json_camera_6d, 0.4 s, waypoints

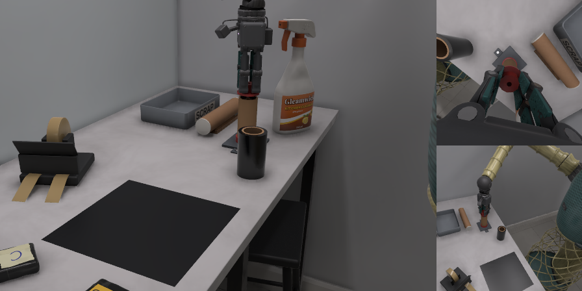R 74 -152 1086, -1 92 38, -6 -38 92, 32. Base. Camera 440, 2 -92 -39
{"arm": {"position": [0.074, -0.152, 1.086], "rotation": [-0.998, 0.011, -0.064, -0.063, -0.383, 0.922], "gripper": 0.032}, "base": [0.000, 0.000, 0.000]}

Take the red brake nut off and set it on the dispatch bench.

{"arm": {"position": [0.059, -0.174, 1.073], "rotation": [-1.000, -0.016, -0.006, 0.001, -0.381, 0.925], "gripper": 0.000}, "base": [0.000, 0.000, 0.001]}
